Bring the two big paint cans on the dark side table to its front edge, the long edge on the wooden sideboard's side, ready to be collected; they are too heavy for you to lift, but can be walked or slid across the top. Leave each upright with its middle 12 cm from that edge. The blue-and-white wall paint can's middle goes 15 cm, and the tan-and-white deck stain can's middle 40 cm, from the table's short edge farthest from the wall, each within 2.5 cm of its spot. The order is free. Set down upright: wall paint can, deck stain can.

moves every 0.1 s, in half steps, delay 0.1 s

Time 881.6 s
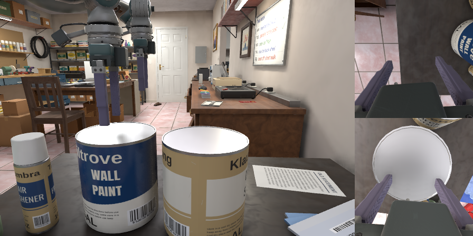C513 R461528360500600500502500400080e414459333 L469519425500600500502500400080e458462479

hold
R501500497500504500500 L501502508
R504500494500512500500 L502502523
R506500487501522502500 L504506545
R510500481501530502500 L504508564
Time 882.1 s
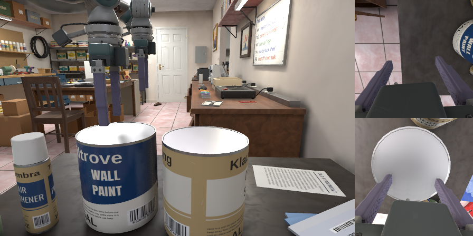C513 R461528360500600500498500400080e414459333 L469519427500600500502500400080e458462481

R512500479501536502500 L504512582
R513500476500538500500 L503512590
R513500476501540502500 L500512594
R513502476501540502500 L494512591
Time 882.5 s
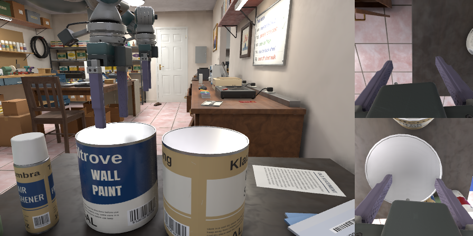C513 R464528355499600501474500403080e414460334 L470521443500600499502499400080e455462495

R513500476501540502500 L486514592
R513500476500540500500 L480514592
R512500474501540502500 L475514590
R513500476501540502500 L472512589
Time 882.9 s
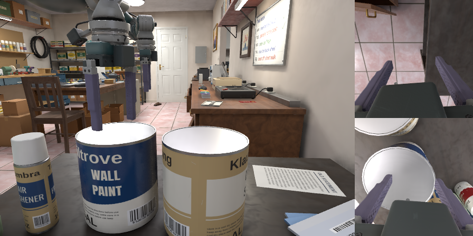C513 R466528351498600502449501414080e414461335 L467524461500600499502499400080e448459511

R513500476501538502500 L467512586e451464571
R515500476500540500500 L463512587e447458566
R513502476500540500500 L460514584e445456560
R513500476501540502500 L458514585
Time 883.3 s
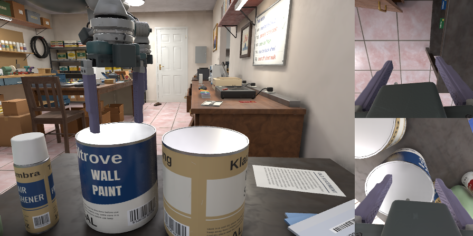C513 R469528346498600503428501431080e415462336 L460526478500600500502500400080e438453525

R513500476501538502500 L459512582
R515500476501538502500 L462510577
R512500479500534500500 L467510567
R509500484500526500500 L475508549
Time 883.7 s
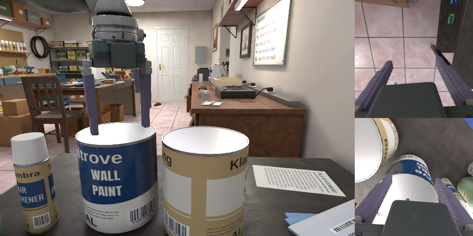C513 R471529342498600505412500452080e417463337 L452528493500600500502500400080e427444534

R505500490500516500500 L485506531
L494502513
hold
L500500500
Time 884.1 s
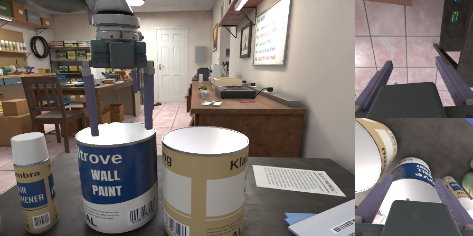C513 R472529340498600505408500461080e418464338 L450529499500600500502500400080e423439537

hold
R500504500
R502516499
R502536499
R503560501
R501580502498500501500
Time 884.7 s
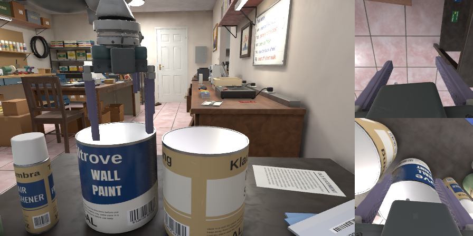C513 R473532340498600505408500461080e419465339 L450529499500600500502500400080e423439537

R501592502
R501594502
R501578502
R500556506
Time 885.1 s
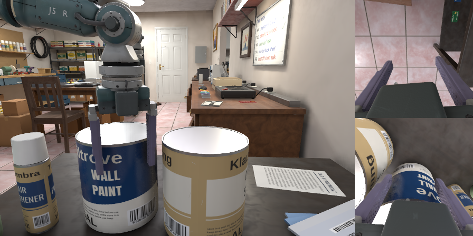C513 R473549340497600505408499461080e423470345 L450529499500600500502500400080e423439537

R496532512
R493516522499496498500
R495506534500490500500
R501502544500484500500
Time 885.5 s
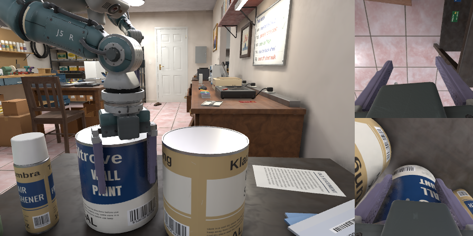C513 R472557342498600504408500460080e424472348 L450529499500600500502500400080e423439537

R504500564502478499500
R501500585503472501500
R493502592503470501500
R486502590503470501500
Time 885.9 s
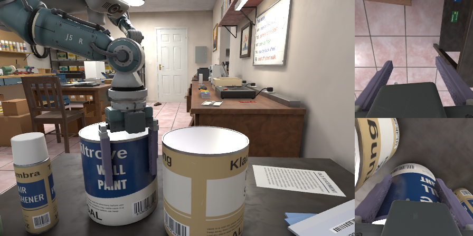C513 R473557352498600503415499447080e423474351 L450529498500600500502500400080e423439537

R478502587503472501500
R473502584503474503500
R466502584503474503500
R461500582503476503500
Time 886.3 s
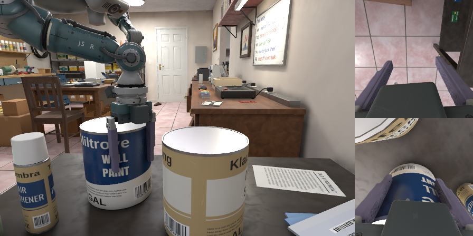C513 R470557367497600502427499432080e421476355 L450529498500600500502500400080e423439537

R456500579503478503500
R451500577503480503500
R447500576505480502500
R443500573505480502500
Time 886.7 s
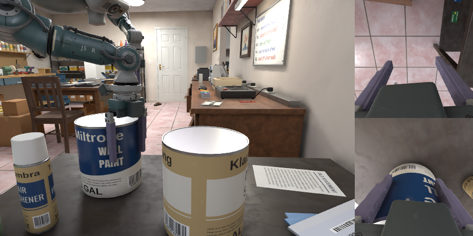C513 R464557381497600501438499422080e417478359 L450529499500600500502500400080e423439537

R440502570503482503500
R437502567501484504500
R434502564501486504500
R431500563503486503500
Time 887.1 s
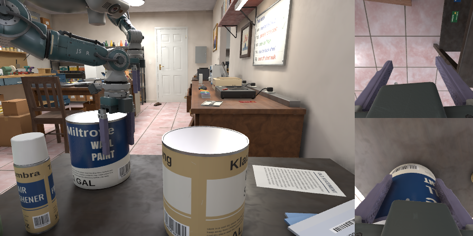C513 R454557393497600501448499415080e412479363 L450529499500600500502500400080e423439537

R430500559503486503500
R432500554503488503500e472500512
R440500545501490504500
R451500535501494504500
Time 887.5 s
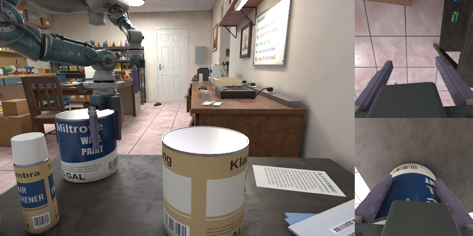C513 R443557403497600501456499410080e406480366 L450529499500600500502500400080e423439537

R469500520
hold
hold
hold
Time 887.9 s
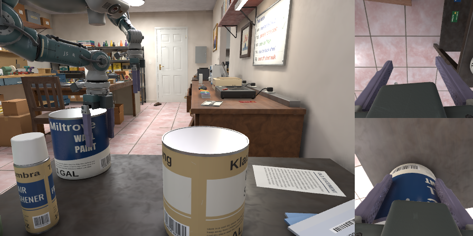C513 R437557407496600501458499409080e404480368 L450529499500600500502500400080e423439537

R499500498
R516496490501502502500
R537490478503504501500
R562476459504512499500
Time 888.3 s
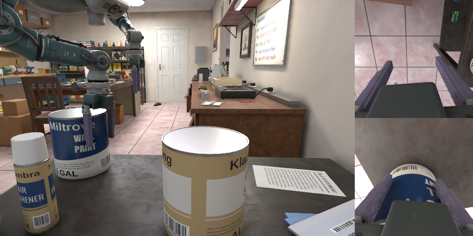C513 R438557407495600502458500409080e404480367 L450529499500600500502500400080e423439537

R575462441505518496500
R578446432505524496500
R576436426507528495500
R571432426507530495500
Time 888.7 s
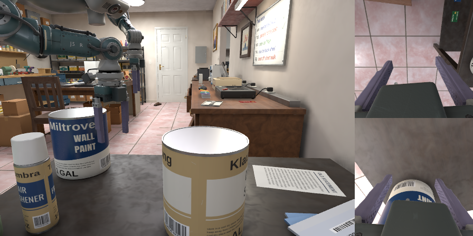C513 R453548395498600506447504416080e409479361 L450529499500600500502500400080e423439537

R570434424507530495500
R572438423507530495500
R574442421507530495500
R576448415507532495500
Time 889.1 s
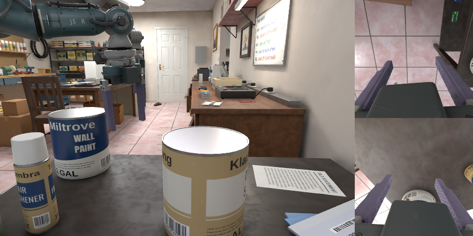C513 R467536381503599511431510428080e413476353 L450529499500600500502500400080e423439537

R575456414507532495500
R577464411506532494500
R578468408508532493500
R579472406506532494500
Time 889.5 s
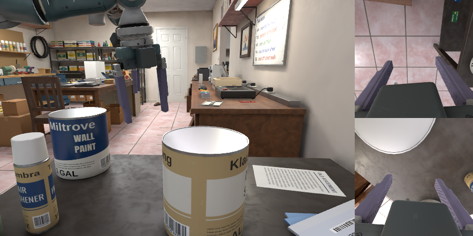C513 R481527364509599515418516445080e420472348 L450529499500600500502500400080e423439537

R579474406507532495500
R577474407507530495500
R579474406506532494500
R578476404506532494500
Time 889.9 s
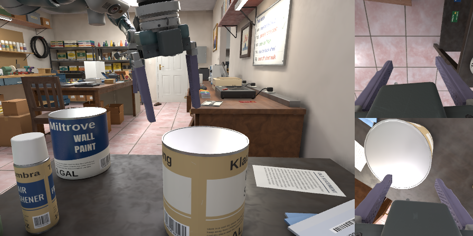C513 R497522346515597518409521465080e431468345 L450529499500600500502500400080e423439537

R577478407506530494500
R563480422505526496500
R546486443501518497500
R523494469499510498500
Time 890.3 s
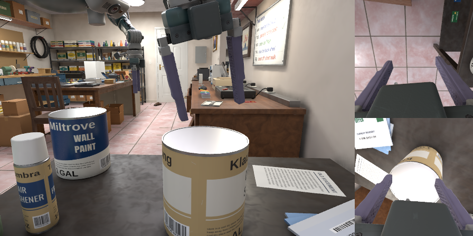C513 R510517330522595520405525484080e447457344 L450529499500600500502500400080e423439537

hold
hold
hold
R502500499
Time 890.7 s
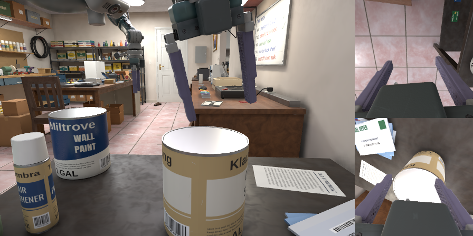C513 R512517327523595519404526487080e451453344 L450529499500600500502500400080e423439537

hold
hold
hold
R500504500 L500502500
R500512500e497510499 L500512500e500510500
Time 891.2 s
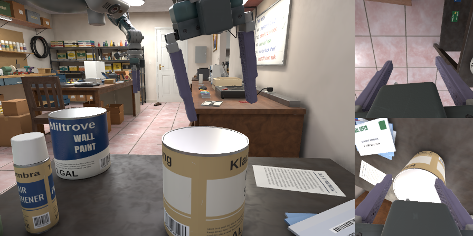C513 R512517327523595519404526487080e451453344 L450529499500600500502500400080e423439537

R500526500e497526499 L500526500e500524500
R500538500e497542499 L500540500e500540500
R500550500e500548500 L500548500e500548500
R500560500e503548503 L500558500e501554497
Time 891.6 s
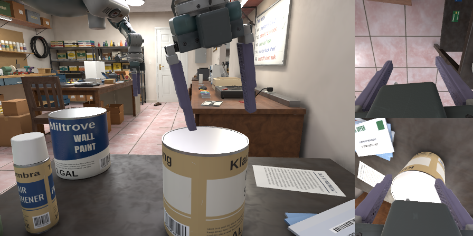C513 R512521327523595519404526487080e451457344 L450534499500600500502500400080e423443537

R500558500e503546503 L500558500e501554497
R500550500e503546501 L499552498e501550497
R500546500e500546500 L500548500e500546500
R500544500e500546500 L500542500e500544500
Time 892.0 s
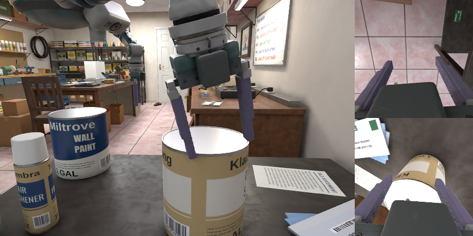C513 R512532327523595519404526487080e452466344 L450545499500600500502500400080e423454537

R500544500e500546500 L500544500e500544500
R500544500e500546500 L500544500e500544500
R500546500e500546500 L500546500e500546500
R500548500e500546500 L500546500e500546500
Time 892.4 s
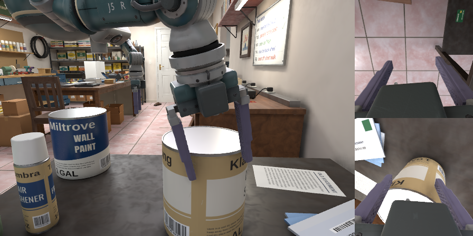C513 R512542327523595519404526487080e452477344 L450555499500600500502500400080e423465537

R500548500e500546500 L500546500e500546500
R500544500e499546498 L500544500e500544500
R500542500e499546498 L500544500e498544501
R500540500e497546499 L498540501e498542501
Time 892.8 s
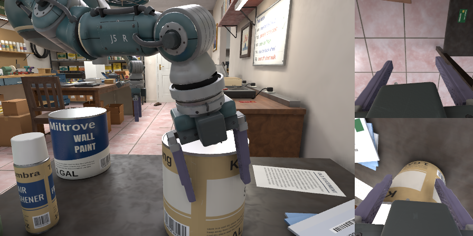C513 R512550327523595519404526487080e451484344 L450562499500600500502500400080e423472537

R500532500e497546497 L498532501e497538503
R500520500e497534497 L500520500e499526503
hold
hold
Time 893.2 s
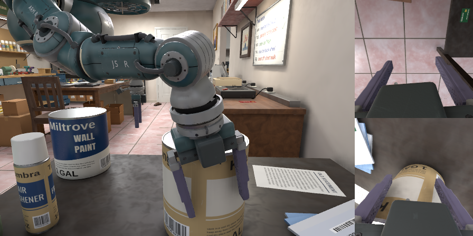C513 R512557327523595519404526487080e451493344 L450569499500600500502500400080e423479537

R500502500
hold
L500502500
hold
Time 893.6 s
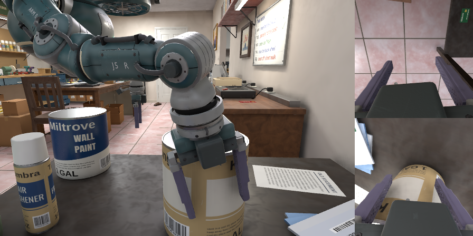C513 R512557327523595519404526487080e451493344 L450569499500600500502500400080e423479537

R499502509
R499502520
R501502527501496502500
R508500529499490503500
R517500536498482505500
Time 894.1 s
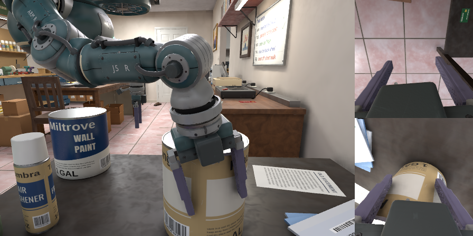C513 R512557330523596519404526486080e450495344 L450569499500600500502500400080e423479537

R524500555498474505500
R526502578496468508500
R522502590496466508500
R510502594496470508500
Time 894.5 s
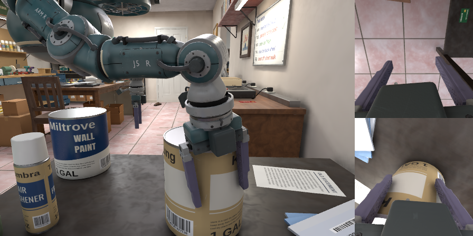C513 R516557337516597518407521471080e455493348 L450569498500600500502500400080e423479537

R501502593494474508500
R489502595497478510500
R482502593496480508500
R474502592497482510500
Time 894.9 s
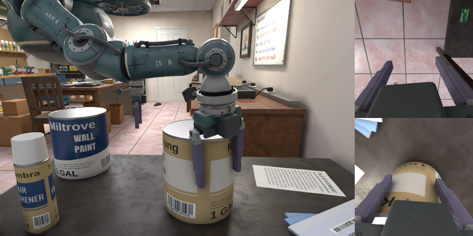C513 R517557352508599514412514454080e457496355 L450569498500600500502500400080e423479537

R468504590496484508500
R464504589496486508500
R460502589496486508500
R457502588498488507500
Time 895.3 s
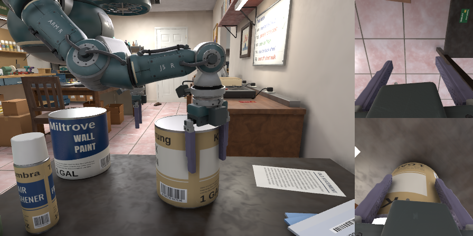C513 R512557367503600509417508445080e455502359 L450569498500600500502500400080e423479537

R456502586498488507500
R455502582498490507500
R452502581496490508500
R451502581498492507500e488518526
